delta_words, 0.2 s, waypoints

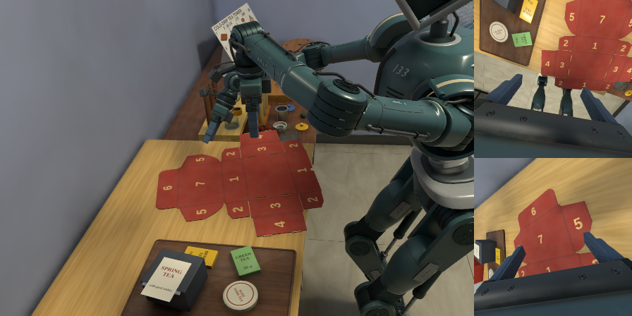R -175 775 1237, -50 76 -42, 1 49 87, 110. L -9 536 924, 0 100 0, 6 0 100, 110. Base. Camera 878, -6 57 82, 100 10 0

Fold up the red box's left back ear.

R right 14 up 7 away 8 tipaway 7 ccw 6 tipright 7 L right 0 B500500500
